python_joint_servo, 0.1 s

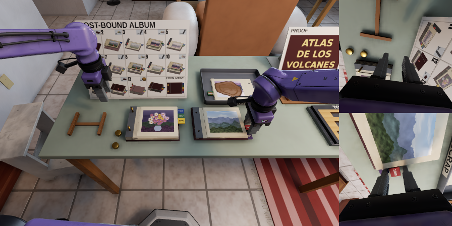R joints 140 38 25 112 96 68 -68, 470 -270 25, 1 -12 -99, 100 8 0, 35. L joints 140 39 31 98 -31 -80 -31, 524 271 101, 1 0 -100, 100 7 1, 35. Torso joints 657. Base. Head 4 53. Camera 124 5 544, 60 4 -80, 7 -100 0
right.servo_j([2.445, 0.657, 0.431, 1.962, 1.674, 1.189, -1.182])
right.gripper.move(0.035)
left.servo_j([2.448, 0.681, 0.550, 1.705, -0.537, -1.404, -0.544])
left.gripper.move(0.035)
torso.move(0.657)
base.move(0.000, 0.000, 0.000)
head.move(0.071, 0.930)

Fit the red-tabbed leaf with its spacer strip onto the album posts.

right.gripper.move(0.013)
head.move(0.072, 0.929)
